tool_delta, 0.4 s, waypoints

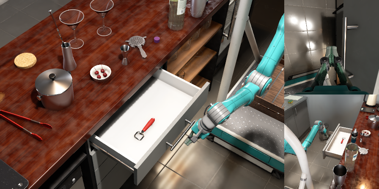R 214 1381 949, -43 90 3, -75 -38 55, 0. Camera 2187, 0 75 66, 100 0 0

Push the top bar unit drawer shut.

R491539538500501500500
